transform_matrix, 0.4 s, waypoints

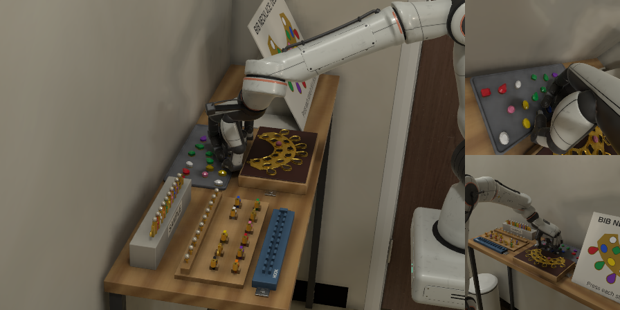R 626 53 860, 0 -1 -100, 58 -82 0, 6, tips 25 47 155, 25 86 157, 9 62 105, -14 57 94, -30 56 84. Base. Camera 338 1573 1685, 16 -87 -46, -98 -19 4
matrix: 0.815 0.579 -0.005 0.626 0.579 -0.815 -0.008 0.053 -0.008 0.003 -1.000 0.860; gripper: 0.006; thumb: 0.025 0.047 0.155; index: 0.025 0.086 0.157; middle: 0.009 0.062 0.105; ring: -0.014 0.057 0.094; little: -0.030 0.056 0.084
base: 0.000 0.000 0.000

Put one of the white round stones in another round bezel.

matrix: 0.812 0.583 -0.001 0.625 0.583 -0.812 -0.006 0.053 -0.004 0.004 -1.000 0.857; gripper: 0.002; thumb: 0.025 0.052 0.155; index: 0.026 0.081 0.157; ring: -0.014 0.058 0.093; little: -0.030 0.055 0.084
